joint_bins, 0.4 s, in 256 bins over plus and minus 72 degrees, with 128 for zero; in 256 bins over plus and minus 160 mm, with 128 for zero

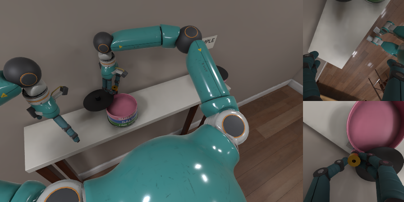R joints 140 43 -93 87 -68 86 122, 520 -19 109, 5 -6 -100, -62 78 -8, 21, tips 0 -19 144, 12 20 146, -12 18 146. L joints 118 88 -58 128 -62 101 -78, 374 227 150, -1 1 -100, -87 -50 0, 126, tips 0 88 137, 12 -87 138, -12 -87 138. Torso joints 371. Base. Camera -36 116 651, 56 -35 -75, -47 -88 6

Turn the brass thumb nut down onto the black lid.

132 125 117 120 140 126 206 11 128 129 128 128 128 128 128 128 128 127 128 127 128 127 128 128 255 128 128 128 128 128 128 128 128 128 129 128 128 128
